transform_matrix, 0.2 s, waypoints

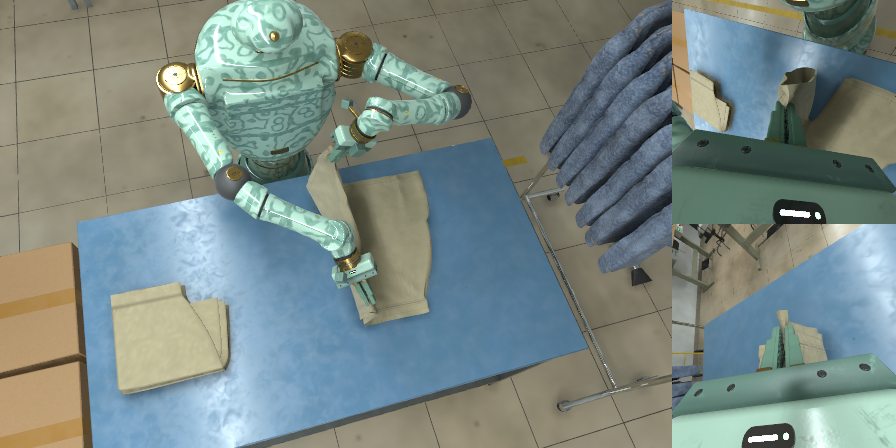R 712 115 163, 72 28 -64, 0 -92 -40, 5. L 333 119 282, -7 -48 -88, -4 88 -48, 2. Base. Camera 1050 -154 1497, -39 17 -91, 28 96 6
right matrix: 0.698 0.000 0.716 0.712 -0.287 -0.916 0.280 0.115 0.656 -0.401 -0.639 0.163; gripper: 0.005
left matrix: -0.997 -0.036 -0.074 0.333 0.004 0.879 -0.478 0.119 0.083 -0.476 -0.875 0.282; gripper: 0.002
base: 0.000 0.000 0.000

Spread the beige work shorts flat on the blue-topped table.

right matrix: 0.698 0.000 0.716 0.712 -0.287 -0.916 0.280 0.125 0.656 -0.401 -0.639 0.171; gripper: 0.007
left matrix: -0.996 -0.036 -0.078 0.334 0.005 0.879 -0.477 0.135 0.086 -0.476 -0.876 0.296; gripper: 0.000
